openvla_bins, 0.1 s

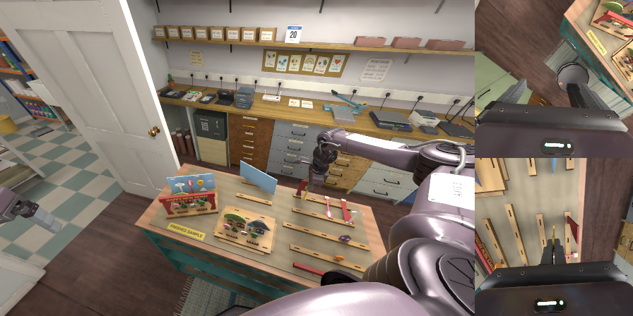R 343 139 766, 0 75 67, 30 -64 71, 2. L -452 164 331, 0 74 67, 93 -25 28, 110. Base. Head -22 42. Camera 776, 0 -75 -67

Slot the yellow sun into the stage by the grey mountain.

108 133 122 128 128 128 1 128 128 128 128 128 128 255 128 128 128 128 128
